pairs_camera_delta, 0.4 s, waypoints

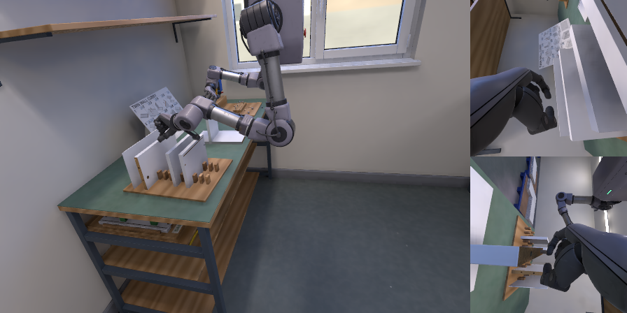R -170 -263 1422, -52 83 -21, 55 13 -83, 7, tips 16 31 109, 22 62 109, 5 44 74, -11 40 66, -27 38 60. L -315 -79 1056, -75 58 31, 18 63 -76, 6, tips 16 -31 108, 22 -62 110, 5 -43 74, -11 -40 66, -27 -38 59. Base. Camera 1417, -11 -88 -47

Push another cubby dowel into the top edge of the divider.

R: position x=+5 y=+15 z=+7 rotation rx=+0.2 ry=+0.0 rz=-0.1 grip=+1 thumb thumb_x=+0 thumb_y=+1 thumb_z=+0 index index_x=+0 index_y=+1 index_z=+2 middle middle_x=+0 middle_y=+0 middle_z=+0 ring ring_x=+0 ring_y=+0 ring_z=+0 little little_x=+0 little_y=+0 little_z=+0 | L: position x=+1 y=+0 z=+0 rotation rx=+0.0 ry=+0.0 rz=+0.0 grip=+1 thumb thumb_x=+0 thumb_y=+1 thumb_z=+0 index index_x=+0 index_y=+0 index_z=+0 middle middle_x=+0 middle_y=+0 middle_z=+0 ring ring_x=+0 ring_y=+0 ring_z=+0 little little_x=+0 little_y=+0 little_z=+0 | base forward=+0 left=+0 turn_left=+0.0
